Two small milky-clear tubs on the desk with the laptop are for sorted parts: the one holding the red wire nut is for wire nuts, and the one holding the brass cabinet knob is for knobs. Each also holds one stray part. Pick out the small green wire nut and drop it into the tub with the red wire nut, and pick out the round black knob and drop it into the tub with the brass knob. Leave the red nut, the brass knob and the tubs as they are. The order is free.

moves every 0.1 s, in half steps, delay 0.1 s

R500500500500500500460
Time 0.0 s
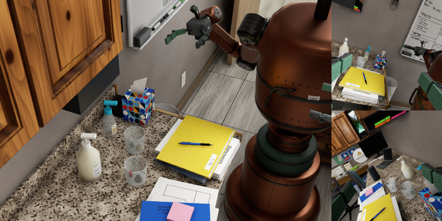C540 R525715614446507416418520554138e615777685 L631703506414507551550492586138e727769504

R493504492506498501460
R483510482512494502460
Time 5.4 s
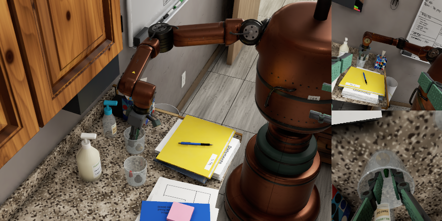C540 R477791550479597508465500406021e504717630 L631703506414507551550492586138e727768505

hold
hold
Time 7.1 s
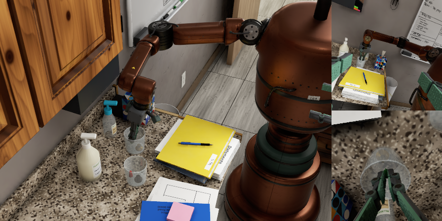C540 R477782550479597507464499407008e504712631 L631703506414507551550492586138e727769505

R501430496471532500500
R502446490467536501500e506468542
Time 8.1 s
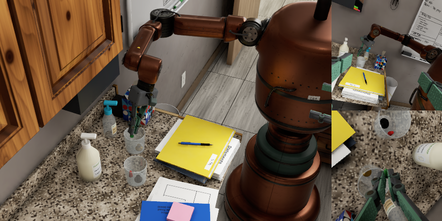C540 R479767537472593475425463445008e505708640 L631703506414507551550492586138e727769505

R518502416479522502500
R514500431487514501500
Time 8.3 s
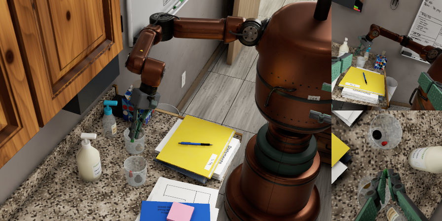C540 R480767532470591471421460453008e505710638 L631703506414507551550492586138e727769505

R509498459
hold
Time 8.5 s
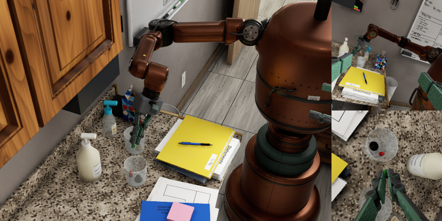C540 R482767524468589469419457460008e504715631 L631703506414507551550492586138e727769504

hold
hold
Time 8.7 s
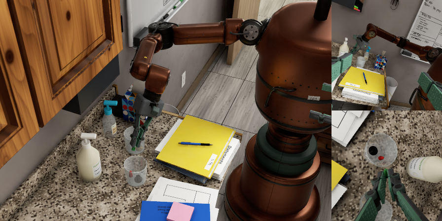C540 R482767523468589468419457461008e504715631 L631703506414507551550492586138e727769504

R501500494502506498500
R502500490505514495500
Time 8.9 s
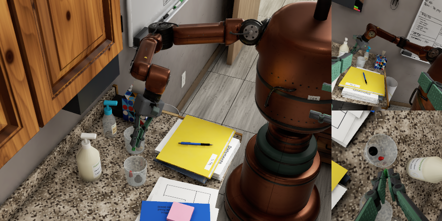C540 R482767523468589468419457461008e504715631 L631703506414507551550492586138e727769504

R506500483510526490500
R506502481515534487500
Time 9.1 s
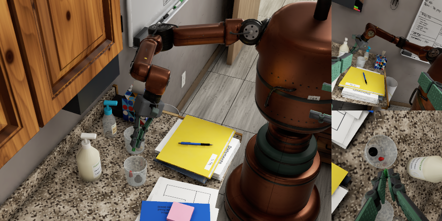C540 R482767521468591472415460465008e504716626 L631703506414507551550492586138e727769505

R507500477517538485500
R507500477517540485500
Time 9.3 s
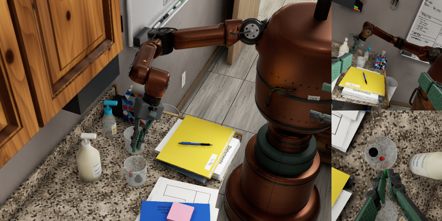C540 R483767520470593478411464471008e504717623 L631703506414507551550492586138e727769505

R506502479517542485500
R506504481517544485500
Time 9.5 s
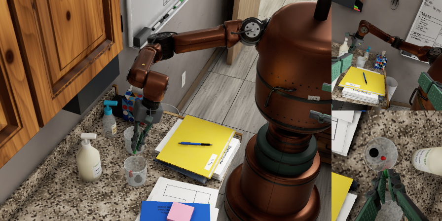C540 R483767518472595486407469480008e504719615 L631703506414507551550492586138e727769505

R504506480517542485500
R504506482517542485500
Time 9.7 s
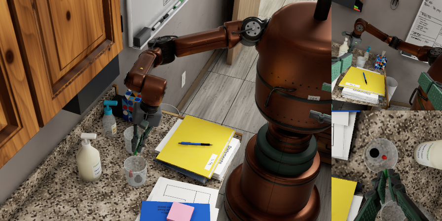C540 R483768517475597494404475490008e505719608 L631703506414507551550492586138e727769504

R504506482515542485500e516492422
R504508482515542485500e518484424
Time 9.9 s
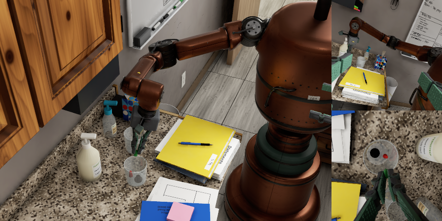C540 R484769515481598504402481504008e507720597 L631703506414507551550492586138e727769504

R501510484515542485500e517472426
R501512484517542485500e522472423
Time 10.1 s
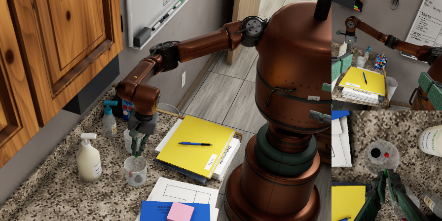C540 R484770513486599511402485515008e509718591 L631703506414507551550492586138e727769504

R499514485515542485500e526482424
R501520486515540485500
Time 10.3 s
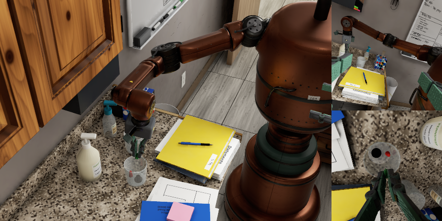C540 R484771512491598516404488523008e509716587 L631703506414507551550492586138e727769505

R500534488513532488500
R502550492510524492500
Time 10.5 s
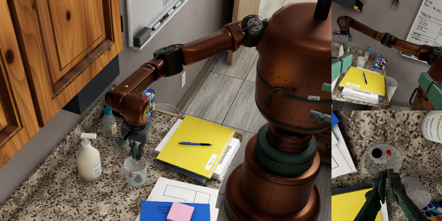C540 R484772511498598520406491534008e512715581 L631703506414507551550492586138e727768505

R501564496505514497500
R500568498502508498500
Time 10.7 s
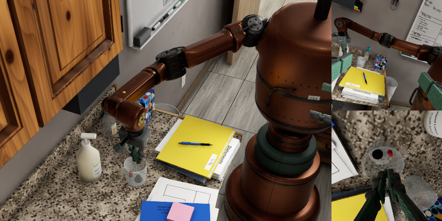C540 R484778510502597524409492541008e515717575 L631703506414507551550492586138e727768505

R500564500
R500556500
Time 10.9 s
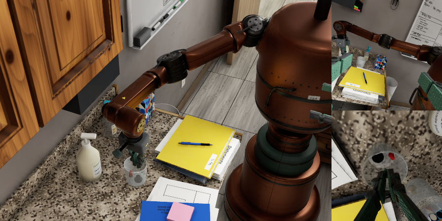C540 R484784510503597524410492542008e516719574 L631703506414507551550492586138e727768505

R500542500
R500528500
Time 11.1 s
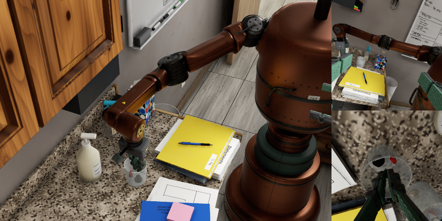C540 R484787510503597524410492542008e517720574 L631703506414507551550492586138e727768505

hold
R500506502
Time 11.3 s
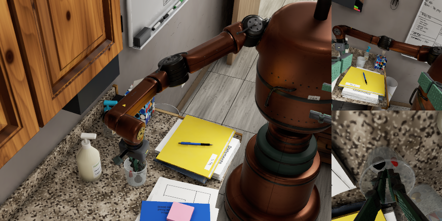C540 R484789510503597524410492542008e517721573 L631703506414507551550492586138e727768505

hold
hold
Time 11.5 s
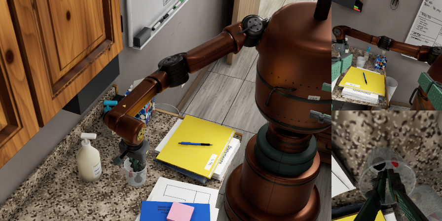C540 R484790510503597524410492542008e517722574 L631703506414507551550492586138e727768505

hold
R500500500500500500510
R500500500500500500506
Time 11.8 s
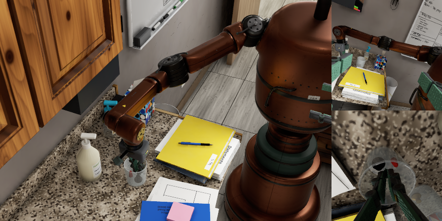C540 R484790510503597524410492542008e517722574 L631703506414507551550492586138e727768505

hold
hold
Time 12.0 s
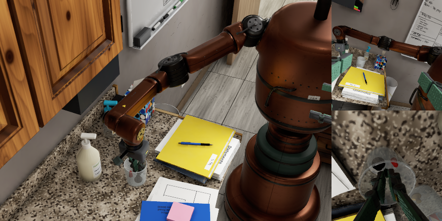C540 R484790510503597524410492542014e517722574 L631703506414507551550492586138e727768505

R502496500
R502488500
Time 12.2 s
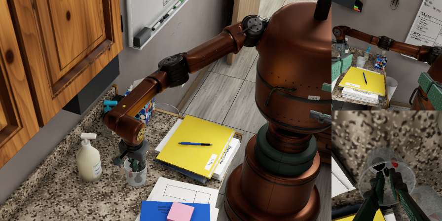C540 R484790510503597524410492542014e517722574 L631703506414507551550492586138e727768505

R500480500498498500500
R497480495487492501500
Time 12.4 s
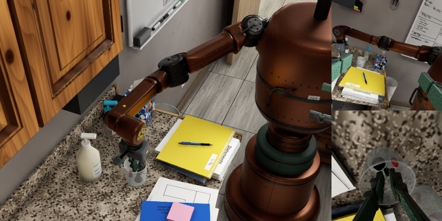C540 R484790510503597524410492542014e517722574 L631703506414507551550492586138e727768505

R492484488477484503500
R491490484467478503500
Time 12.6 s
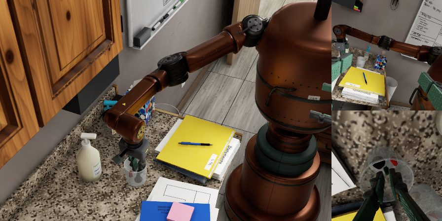C540 R484788510502597522409493541014e516721575 L631703506414507551550492586138e727768505

R492492482465472501500
R494496489474458499500
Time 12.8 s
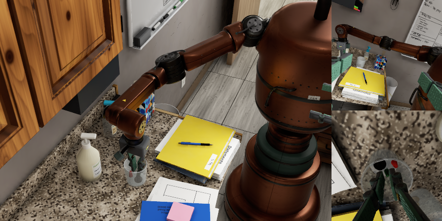C540 R483787508500599514407495536014e514722581 L631703506414507551550492586138e727768505

R497496493486442497500
R498498498495420497500
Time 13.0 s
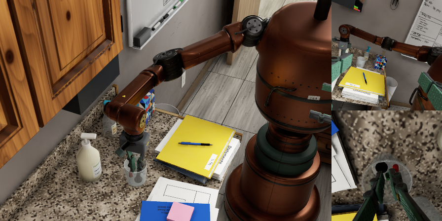C540 R482787507499600505404498527014e511723586 L631703506414507551550492586138e727768505

R500498500498406500500
R500500500500406500500
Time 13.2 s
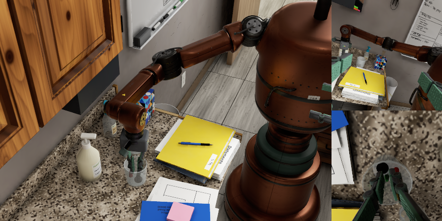C540 R482786507499600502400499500014e511723588 L631703506414507551550492586138e727768505

R502500500498416500500
R503500496491436492500
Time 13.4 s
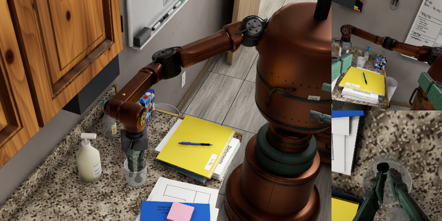C540 R482786507498600502402498479014e510722588 L631703506414507551550492586138e727768505

R505498495483454484509
R505498495478470477500
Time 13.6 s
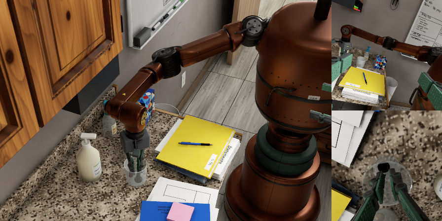C540 R482786506499600500409499458014e510722589 L631703506414507551550492586138e727768505

R505498495477478475500
R505498495482486480500
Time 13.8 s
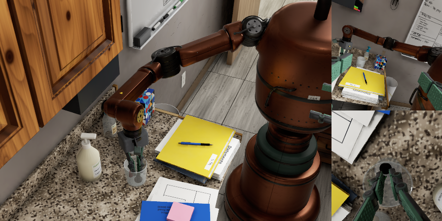C540 R483786506505600495414502449017e510723591 L631703506414507551550492586138e727768505

hold
hold
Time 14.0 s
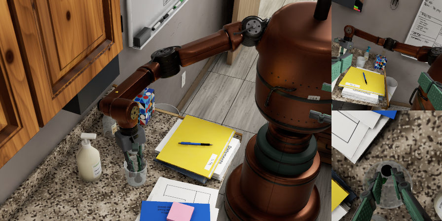C540 R483786506512599489417504445023e510724592 L631703506414507551550492586138e727768505

hold
hold
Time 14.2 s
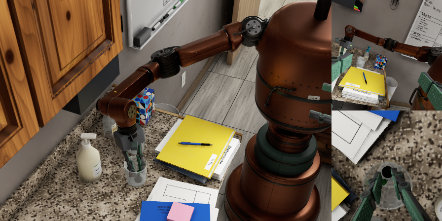C540 R483786505514598488418505444023e510725593 L631703506414507551550492586138e727768505

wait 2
R500508502500498500500
R502518502498498500500e503518505
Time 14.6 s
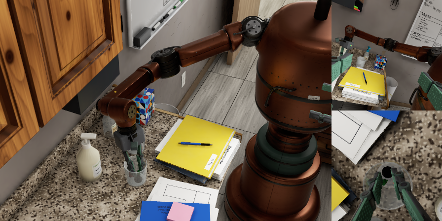C540 R483786505514598487418505444023e510725593 L631703506414507551550492586138e727768505

R502528502
R502530502
